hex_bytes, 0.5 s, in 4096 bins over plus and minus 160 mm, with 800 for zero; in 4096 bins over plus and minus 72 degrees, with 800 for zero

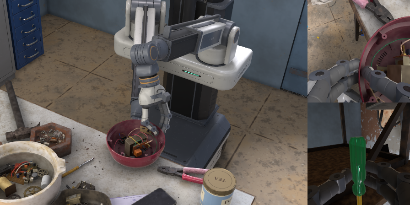R 39 1087 1069, 12 -1 -99, 99 0 12, 14, tips 0 -16 145, 12 16 146, -12 14 145. L 74 917 1090, 24 91 -35, -81 -1 -58, 0, tips 0 13 144, 12 -4 146, -12 -5 146. Camera 1753, 4 60 80, 100 -6 0

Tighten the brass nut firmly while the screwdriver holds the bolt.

7F77C67CD800800800FF58008008008008008008008008007648267BC8A17FD6ACFFF800800800800800800800800800
